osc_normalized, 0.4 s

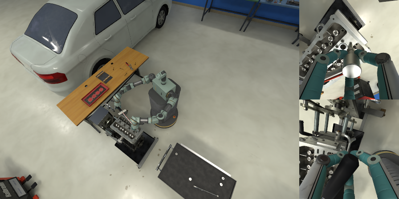R 661 -220 1012, 26 -5 -96, -97 -3 -26, 4, tips 0 -10 147, 9 5 147, -9 5 146. L 648 191 1034, 17 5 -98, -3 100 5, 15, tips 0 21 146, 12 -5 145, -12 -6 145. Base. Camera 689 714 2515, -25 -43 -87, -78 62 -9

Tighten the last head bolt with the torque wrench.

[0.001, 0.001, 0.000, 0.000, 0.000, 0.000, 1.00, 0.000, 0.000, 0.000, 0.000, 0.000, 0.000, 0.000, 0.000, 0.000, 0.001, 0.001, -0.001, 0.000, 0.000, 0.000, 0.63, 0.000, 0.000, 0.000, 0.000, 0.000, 0.000, 0.000, 0.000, 0.000, -0.056, -0.013, -0.001]
